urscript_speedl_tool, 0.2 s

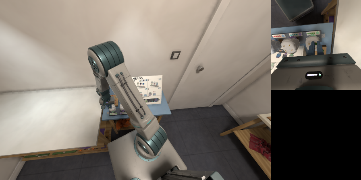R -223 691 405, 0 100 0, -100 0 -10, 7. Camera 816, 0 75 66, 100 0 0

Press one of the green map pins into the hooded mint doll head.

speedl(in_tool([-0.002, 0.000, -0.009, 0.01, 0.00, 0.00]), a=5)
rq_move(215)
